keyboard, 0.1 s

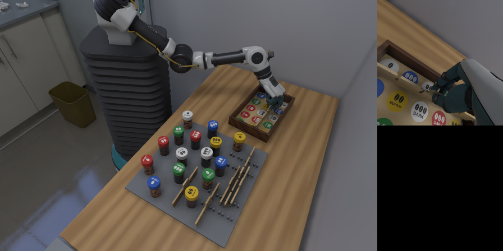R 350 683 774, 0 100 -2, 77 -1 -64, 0, tips 16 40 125, 25 55 126, 6 56 125, -10 43 56, -22 42 51. Base. Camera 757, 0 72 69, 100 0 0

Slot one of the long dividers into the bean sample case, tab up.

> f2
